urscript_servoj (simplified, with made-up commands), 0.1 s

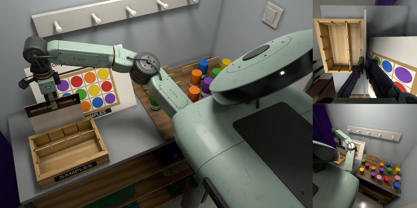R joints -13 117 -87 60 -67 103 -13, 641 443 989, 0 5 -100, 100 0 0, 3. Torso joints 545. Base. Camera -128 406 1709, 60 -32 -73, -45 -89 2
servoj([-0.2220, 2.0334, -1.5107, 1.0559, -1.1762, 1.7964, -0.2258])
rq_move(248)
set_torso([0.545])
set_base([0.000, 0.000, 0.0000])

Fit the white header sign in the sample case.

servoj([-0.2160, 2.0303, -1.5101, 1.0710, -1.1752, 1.7908, -0.2173])
rq_move(255)
